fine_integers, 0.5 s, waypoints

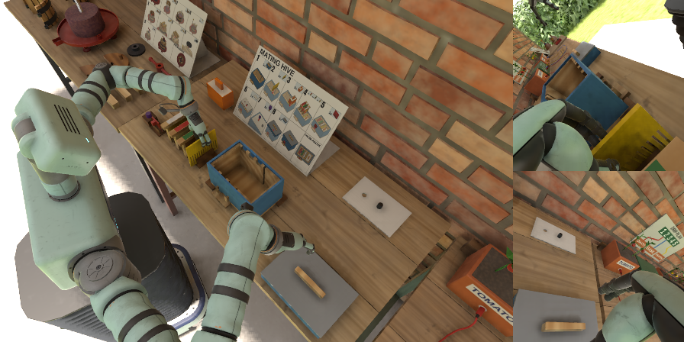R 476 -335 257, 0 0 -100, 92 -38 0, 81, tips 13 -10 103, 18 89 104, 3 90 105. L 435 193 111, -1 -1 -100, -26 96 0, 24, tips 12 -21 104, 18 -58 105, 4 -58 105. Base. Camera 277 -548 1071, 24 47 -85, 89 -46 0
47608,-33527,25705,26112,17419,42,8060,1262,-1036,10330,1784,8899,10428,339,8963,10528,43529,19288,11144,4184,-31049,90,2430,1225,-2088,10425,1771,-5766,10544,357,-5791,10512,0,0,0

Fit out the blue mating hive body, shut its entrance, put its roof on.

47606,-33542,25701,26114,17417,43,8060,1258,-1031,10331,1784,8896,10429,337,8961,10529,43500,19234,10903,4191,-31058,77,1717,1275,-2538,10475,1821,-5466,10594,357,-5491,10512,0,0,0
